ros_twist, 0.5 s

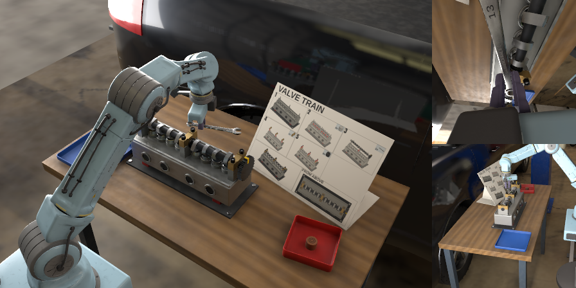R 632 -14 219, 2 1 -100, -93 -37 -2, 12. Base. Camera -224 -666 1030, 63 44 -64, 57 -82 0

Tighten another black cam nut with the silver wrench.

twist: {linear: {x: -0.123, y: -0.004, z: -0.034}, angular: {x: 0.13, y: -0.07, z: -1.53}}
gripper: {position: 0.000}
cmd_vel: {linear: {x: 0.000, y: 0.000}, angular: {z: 0.002}}
